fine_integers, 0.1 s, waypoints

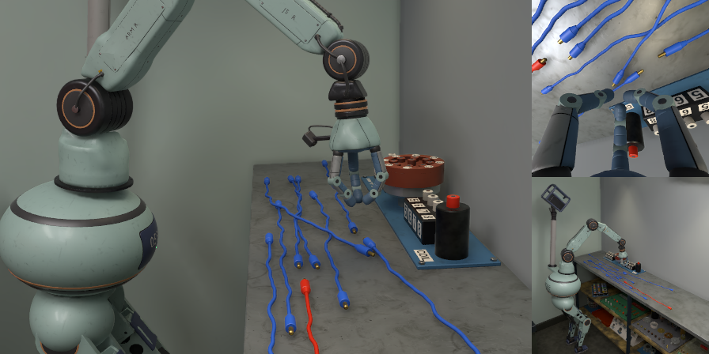R 497 -216 105, 7 -11 -99, 87 49 0, 15, tips 0 -19 145, 12 7 144, -12 7 144. Base. Camera 331 -1282 432, 0 97 -25, 100 -1 -5
49705,-21645,10476,15239,26161,-951,1466,0,-1894,14463,1180,657,14392,-1187,653,14393,0,0,0

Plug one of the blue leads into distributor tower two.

50075,-22334,8579,15260,26076,-950,2513,0,-2009,14648,1820,1017,14666,-1825,1012,14666,48,63,-1
